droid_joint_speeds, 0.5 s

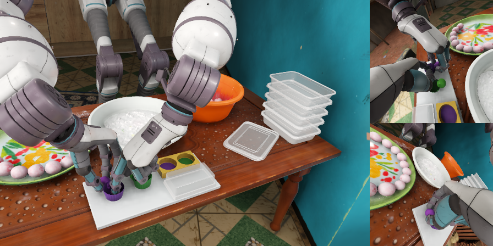R joints 79 31 -38 52 84 -90 -127, 791 -312 35, 18 12 -98, -58 82 -1, 17, tips 22 39 153, 34 77 155, 9 76 155. L joints 96 -10 -74 28 79 -58 -45, 827 -219 42, -14 18 -97, -23 95 21, 0, tips 44 -96 117, 41 -136 149, 7 -50 81. Torso joints 266. Camera 1280 -424 504, -71 46 -53, 49 87 9

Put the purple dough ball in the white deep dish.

[-0.02, 0.03, 0.01, 0.07, 0.01, -0.01, 0.04, 0.87, 0.000, 0.000, 0.000, -0.002, -0.001, 0.000, 0.000, 0.000, 0.000, 0.00, 0.00, 0.00, 0.00, 0.00, 0.00, 0.00, 1.00, 0.000, 0.000, 0.000, 0.000, 0.000, 0.000, 0.000, 0.000, 0.000, 0.000]
